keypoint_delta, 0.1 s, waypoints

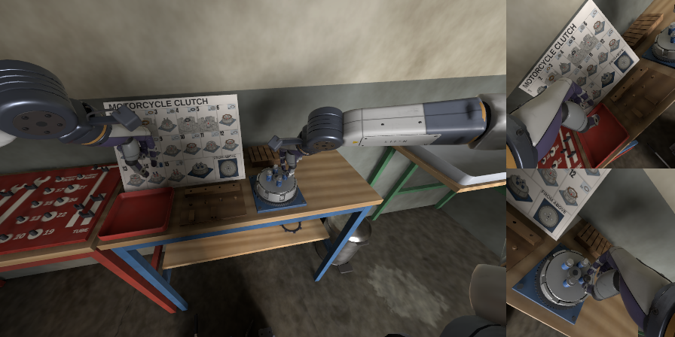R 105 373 423, 1 100 0, -28 1 96, 9, tips 15 30 124, 15 64 125, 6 43 74, -10 40 66, -21 39 59. L -253 276 325, 0 100 0, -9 0 -100, 11, tips 15 -28 124, 15 -66 126, 7 -43 74, -10 -40 66, -22 -39 59. Base. Camera 1309, 0 65 76, 100 0 0

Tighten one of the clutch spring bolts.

R501500501508500510490500490t499501500i500500500m500500500r500500500l500500500 L499500501500501495500501504t500501500i500500500m500500499r500500499l501500500 B500500500
